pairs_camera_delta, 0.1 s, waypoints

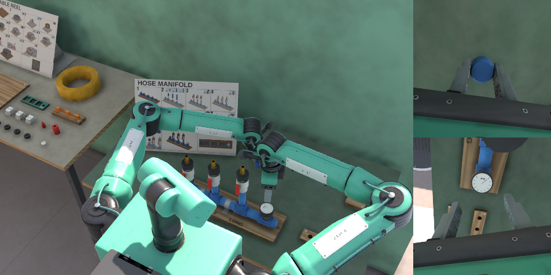R 203 172 1552, 4 70 72, 15 -71 68, 65. L 204 97 1824, 23 58 78, 56 58 -59, 33. Base. Camera 1443, -5 -70 -71

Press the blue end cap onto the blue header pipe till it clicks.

R: position x=-1 y=-10 z=-10 rotation rx=-0.2 ry=-1.5 rz=-1.5 | L: position x=-46 y=-22 z=-2 rotation rx=+0.0 ry=-1.3 rz=-0.9 grip=-33 | base forward=+1 left=-1 turn_left=+0.0
